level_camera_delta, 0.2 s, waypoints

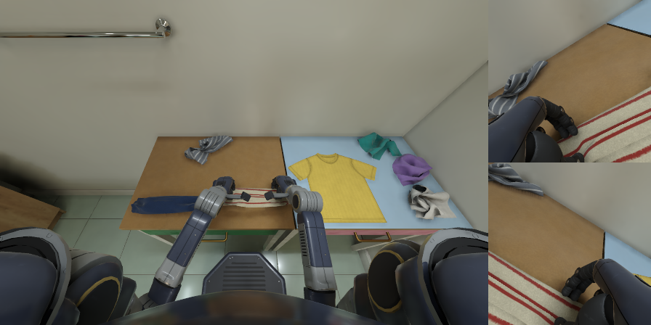R 136 650 307, -16 99 6, 1 -6 100, 30, tips 16 25 124, 24 69 125, 6 71 125, -10 40 66, -21 39 60. L -54 650 302, 15 99 5, 1 5 -100, 26, tips 16 -28 124, 23 -66 125, 6 -71 125, -10 -41 66, -21 -39 60. Base. Head 0 54. Camera 1448, 0 81 58, 100 0 0

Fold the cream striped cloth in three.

R500502496500500500517t499486500i500503500m501504500r500500500l500500500 L500503495500500500521t499514500i501492501m500495500r500500500l500500500 B500500500 E499500
